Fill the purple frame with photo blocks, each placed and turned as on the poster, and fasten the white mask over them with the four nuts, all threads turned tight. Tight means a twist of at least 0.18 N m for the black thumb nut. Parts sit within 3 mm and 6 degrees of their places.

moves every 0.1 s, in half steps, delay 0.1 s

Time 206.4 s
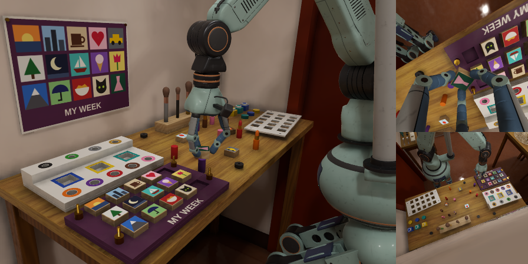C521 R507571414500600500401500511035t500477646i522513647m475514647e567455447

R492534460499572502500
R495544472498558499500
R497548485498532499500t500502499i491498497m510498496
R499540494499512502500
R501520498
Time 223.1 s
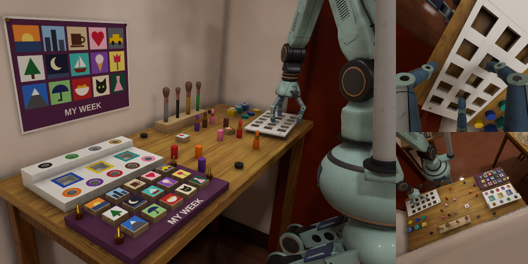C521 R590586538500600500412500547101t500441647i551529647m449530647e597449493

R500522500
R500516500
R500510500
hold
hold
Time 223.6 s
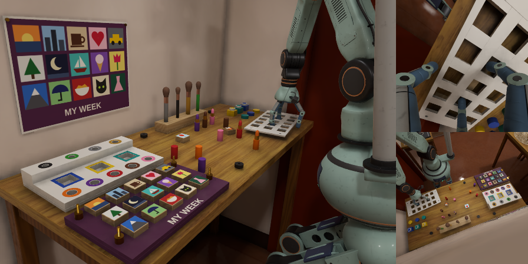C521 R590591538500600500412500547101t500441647i551529647m449530647e596451497

hold
Rt500505500i496498500m504498500
hold
Ri496498500m504498500
Rt500502500i496497500m504498500
Ri496497500m504497500
Rt500496500i496497500m504497500
Rt500496500i496498500m504497500
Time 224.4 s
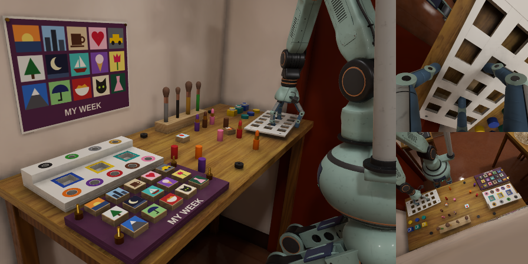C521 R590591538500600500412500547090t500446647i545526647m454527647e596451498

Ri496498500m504498500
Ri496498500m504498500
Rt500503500i498499500m502499500
Rt500508500i493496499m507496499
Rt500513499i486493498m514493498
Rt500514498i482490496m519490496
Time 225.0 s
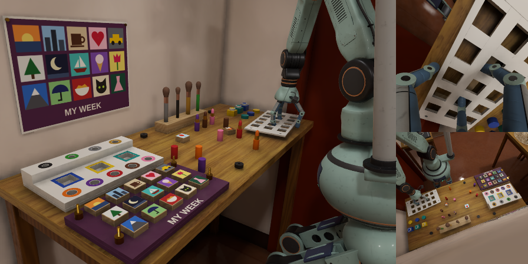C521 R590591538500600500412500547085t500445647i542524647m457524647e596451498

Rt500512499
R500492500i482491496
R498476499
R497456497
R495434496
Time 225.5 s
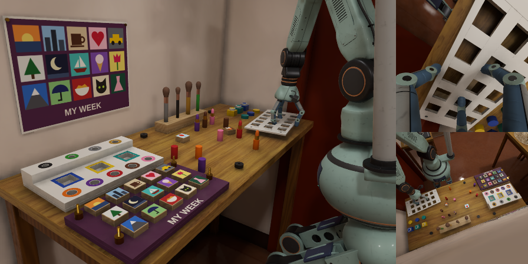C521 R590588538500600500412500547081t500448646i541523646m459523646e596450496

R482426487
R461434472
R445456460500502500500
R433478452
R428494448
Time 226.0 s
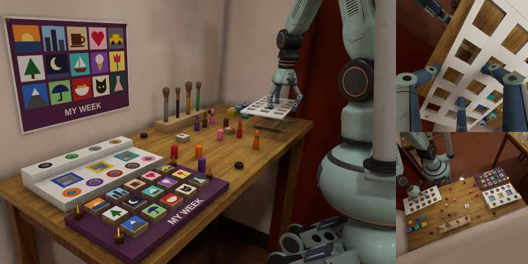C521 R583572532500600501412500547081t500448646i541523646m458523646e599443479

R427498444499502502500
R428500443497502503500i482492497m518492497
R431500443
R431500443
R430500440499502502500
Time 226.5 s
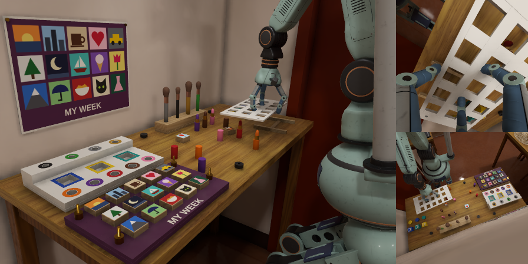C521 R564571517501600500413500548081t500449646i541523646m458523646e598442473

R432500438
R436500436
R437500435
R437500435497502503500
R437500432
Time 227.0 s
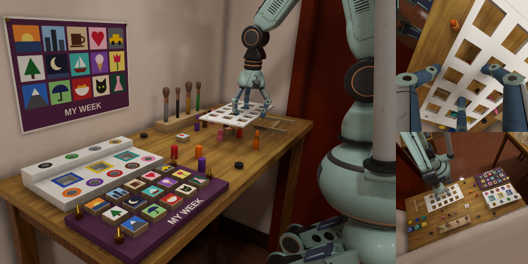C521 R546571500501600501413501549081t500449646i541523646m459523646e594443471

R438500430499502502500
R438500430m519493497
R444502430
R445500428499502502500
R446500427
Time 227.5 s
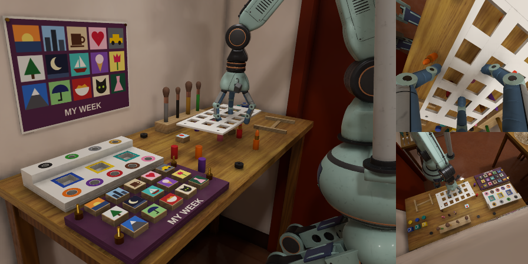C521 R530571481501600501414500551081t500449646i541523647m459523646e587445469

R448500425
R449500427497502500500i481492496
R450500425
R453500422
R456500422
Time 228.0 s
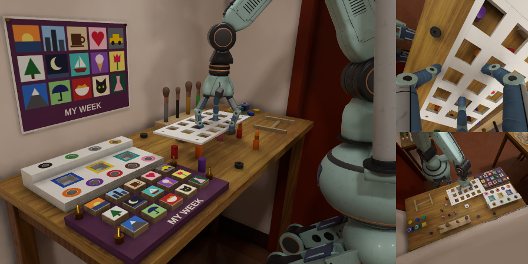C521 R516571460501600500415501552081t500449647i542523647m459524647e578448465

R457498423499502502500
R457498423
R459500421499502502500
R461500418i480493496
R464498418
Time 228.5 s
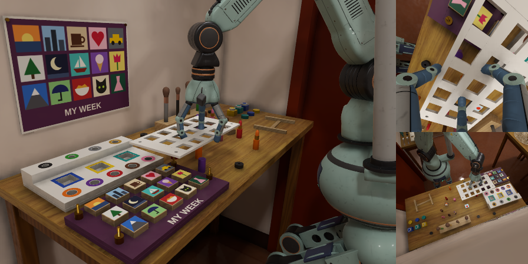C521 R505571439501600500416500554081t500449647i542523647m459524647e568453457

R467498418499502502500
R467500418
R467500418
R470498418
R472498415499502502500
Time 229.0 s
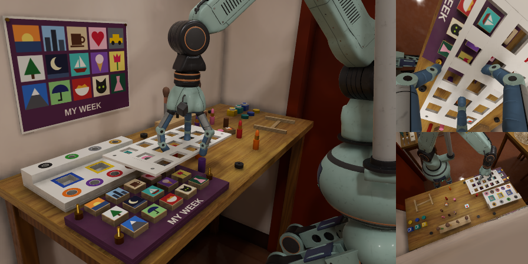C521 R495572416501600500416500555081t500449647i541524647m459524647e560460446

R474500416
R475506417
R474514419
R481526435
R489540460
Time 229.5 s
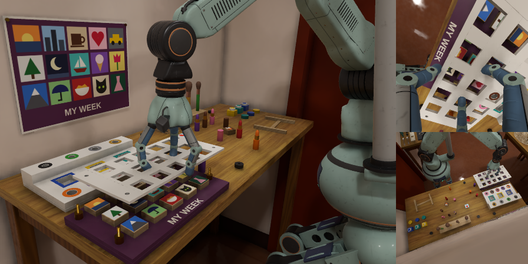C521 R488573392500600500417500555081t500449647i541524647m459524647e553469433

R494536482
R498518496
hold
hold
Rm520493496
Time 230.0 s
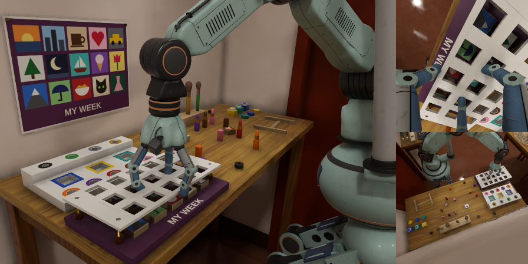C521 R487580387500600500417500555081t500450647i541524647m458524647e550475429

hold
R502498501500502500500
R502500501502502501500
R500502503
R500504500
R500506500
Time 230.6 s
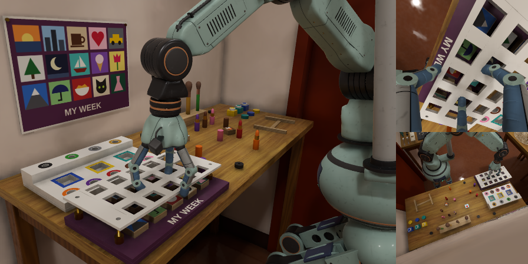C521 R487580387500600500417499556081t500450647i541524647m459524647e550475429

R500508500
R500510500i481493496
R500510500
R500508500
R502508501
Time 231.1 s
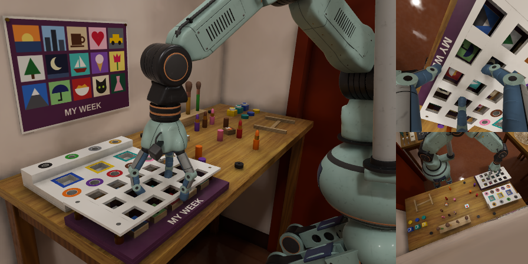C521 R487583387500600501417499556081t500450647i541524646m459524647e549476428

R500508500
R500506500
hold
hold
Rt500505500i490497499m510497499
Rt500499500i499500500m500500501
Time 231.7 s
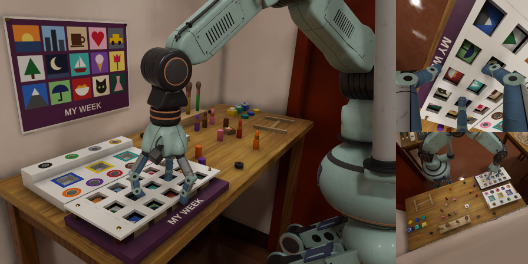C521 R487584387500600501417499556081t500450647i542524646m459524646e549477428

Rt500498500i502501500m498501500
Rt500496500i503502500m496502500
R499502502t500493500i507504500m492504500
Rt500495500m492505500
Rm492505500
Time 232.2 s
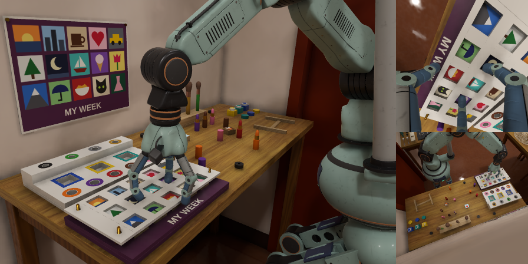C521 R487584387500600501417499556092t500444647i547527647m455526647e549477428

Ri502501500m494504500
Rm495502500
hold
Rm498501499
Rm500500499
R500498500
R500492500m502499500
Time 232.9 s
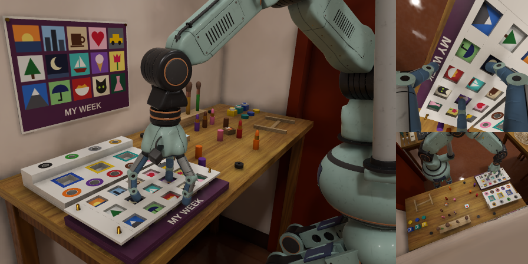C521 R487584387499600501417499556101t500443647i550529647m447530646e549477428

R500482500m503499501
R501474498
R500466500
R500460500m501499500
R500466500
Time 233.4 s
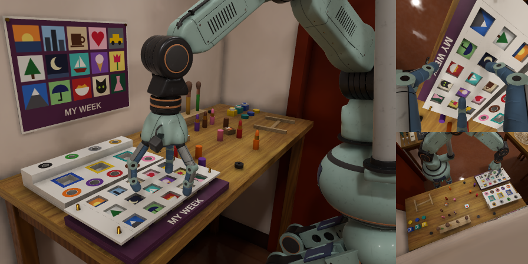C521 R487578387499600500417499556099t500443647i550529647m450529647e550474429

R500484500
hold
hold
R508498509500494500500t500511500i490494500m510494500
R517494520500486500500
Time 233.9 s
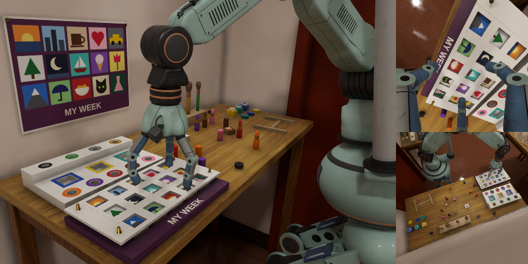C521 R487575387500600501417499555098t500443647i550529647m451528647e552472430

R525494529500476500500t500510500i490494500m510494500
R535496537500468500500t500508500i490494500m510494500
R540498543501458498500t500511500i490494500m510494500
R543498546501450498500t500511500i489494500m510494500
R543500546500448500500t500512500i489494500m511494500
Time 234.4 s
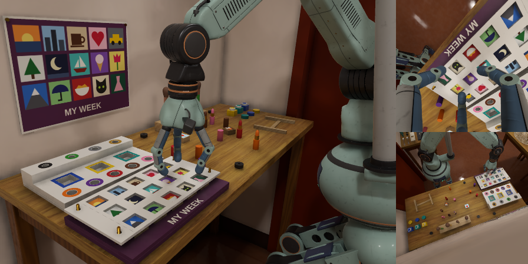C521 R496573397500600500404499528063t500460647i534520647m466519647e557465436

R541500547500448500500t500506500i496498500m504498500
R540500546501448498500t500505499i494496498m506497498
R540500543503446500500t500505500i496498500m504498500
R538500542502448501500t500504499i495497499m505497499
R536498541501448498500t500508498i490494497m510494497
